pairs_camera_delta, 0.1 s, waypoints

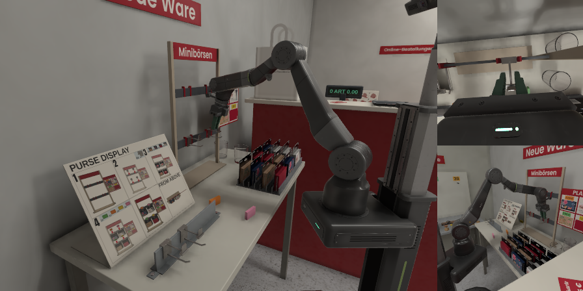R -21 -98 1315, -25 88 41, 48 -25 84, 19. Base. Camera 524, 1 -96 -29

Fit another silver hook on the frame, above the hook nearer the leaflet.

position x=+9 y=-44 z=-23 rotation rx=-0.2 ry=+0.0 rz=-0.1 grip=+21 | base forward=+0 left=+0 turn_left=+0.0
